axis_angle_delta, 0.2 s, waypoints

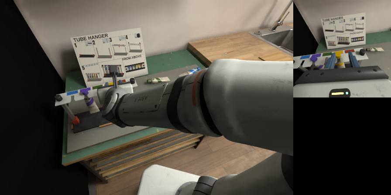R 350 392 251, 78 48 -41, 51 -86 -3, 41. Base. Head 14 49. Camera -2 169 624, 64 16 -75, 24 -97 0

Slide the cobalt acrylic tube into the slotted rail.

position: 10.1 -6.7 0.5; rotation: -0.02 0.36 -0.93 20.5
base: -0.1 0.0 0.0
